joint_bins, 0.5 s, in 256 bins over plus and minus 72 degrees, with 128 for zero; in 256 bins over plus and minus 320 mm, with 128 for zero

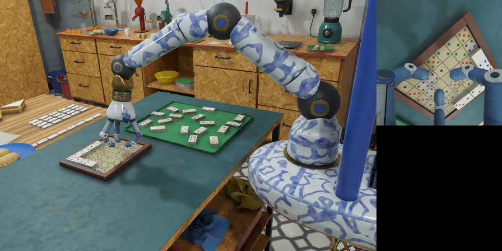R joints -17 45 5 74 9 55 -8, 600 244 55, 4 21 -98, 92 38 12, 38, tips 0 -28 133, 23 14 133, -23 13 132. Torso joints 511. Base. Camera -109 892 546, 51 -75 -42, -84 -54 -5

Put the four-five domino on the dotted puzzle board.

120 102 102 177 135 114 198 69 128 128 128 128 128 128 128 128 128 128 128 128 128
